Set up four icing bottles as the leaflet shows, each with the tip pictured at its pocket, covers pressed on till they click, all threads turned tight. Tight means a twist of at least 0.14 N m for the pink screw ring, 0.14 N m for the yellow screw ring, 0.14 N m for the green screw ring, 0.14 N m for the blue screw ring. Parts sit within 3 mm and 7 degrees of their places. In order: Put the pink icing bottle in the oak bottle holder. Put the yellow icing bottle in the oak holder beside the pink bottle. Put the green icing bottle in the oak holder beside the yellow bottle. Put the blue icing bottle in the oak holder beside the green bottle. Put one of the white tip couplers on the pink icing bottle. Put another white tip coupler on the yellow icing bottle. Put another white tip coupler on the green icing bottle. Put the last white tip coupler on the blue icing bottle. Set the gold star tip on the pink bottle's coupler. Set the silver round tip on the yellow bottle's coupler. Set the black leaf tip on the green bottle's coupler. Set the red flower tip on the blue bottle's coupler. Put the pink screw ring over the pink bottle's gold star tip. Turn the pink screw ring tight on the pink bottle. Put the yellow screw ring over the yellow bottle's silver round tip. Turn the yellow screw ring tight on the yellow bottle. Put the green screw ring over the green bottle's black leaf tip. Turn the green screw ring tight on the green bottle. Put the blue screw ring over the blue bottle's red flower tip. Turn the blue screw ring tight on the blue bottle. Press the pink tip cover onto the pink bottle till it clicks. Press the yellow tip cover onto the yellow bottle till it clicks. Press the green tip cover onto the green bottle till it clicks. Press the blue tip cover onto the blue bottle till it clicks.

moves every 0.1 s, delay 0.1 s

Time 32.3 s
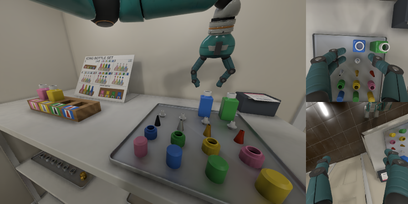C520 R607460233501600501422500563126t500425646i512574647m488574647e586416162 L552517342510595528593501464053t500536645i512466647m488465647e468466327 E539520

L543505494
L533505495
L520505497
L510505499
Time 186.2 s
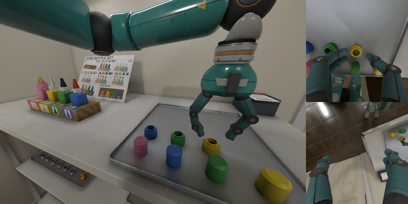C520 R607460233501600501422500563126t500425646i512574647m488574647e586416162 L535540300500600500593499464044t500531645i512470646m488470646e465483327 E539520

L500524499t500496500i500503500m500504500
L500514500t500495500i500504500
L500505500m500504500
Lt500495500i500504500m500504500
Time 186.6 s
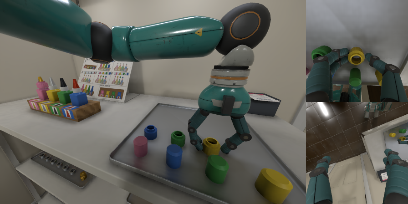C520 R607460233501600501422500563126t500425646i512574647m488574647e586416162 L535548300501600500593499464038t500527645i512473646m488473646e465488326 E539520

Lt500495500i500504500m500504500
Lt500495500i500504500m500504500
Lt500499500i500499500m500499500
Lt500494498i500504499m500504499
Lt500488496i500508498m500509498
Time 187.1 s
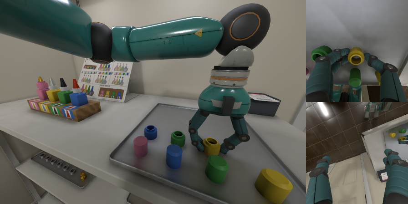C520 R607460233501600501422500563126t500425646i512574647m488574647e586416162 L535548300501600500593499464033t500525646i512475646m488474647e465488326 E539520

L500498500t500483494i500513497m500513497
L499487500t500485494m500513496
L496475501500499500500t500484494i500513496m500514496
L485468506500494501500
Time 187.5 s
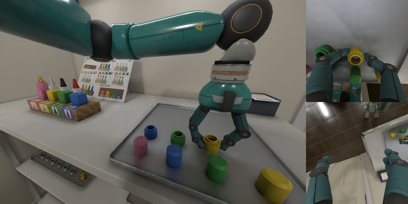C520 R607460233501600501422500563126t500425646i512574647m488574647e586416162 L535544300501600500593499464030t500522645i512476646m488476646e465487326 E539520

L472465512500489501500t500485495
L463470516500485500500
L458478518500482500500
L456485519500481501500
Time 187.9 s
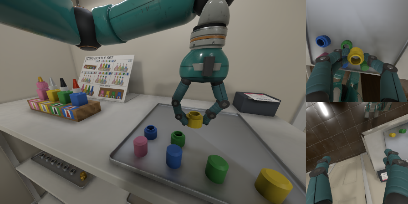C520 R607460233501600501422500563126t500425646i512574647m488574647e586416162 L522531305501600500598499482029t500523645i512476646m488476646e454480330 E539520

L457487519500481501500t500487496i500510498m500511497
L458489518499481500500t500489497i500509498
L458489518499481500500i500508498m500510498
L457490518500481501500
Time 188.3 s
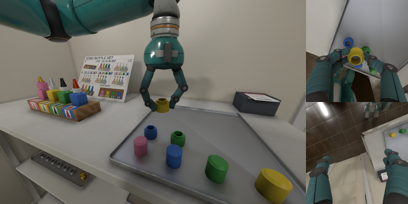C520 R607460233501600501422500563126t500425646i512574647m488574647e586416162 L503525313501600500599499511030t500523645i512476646m488476646e433474331 E539520

L457490518500482501500m500509498e453479487
L458490519500482500500e453476483
L457489519500481500500
L457490518499481501500
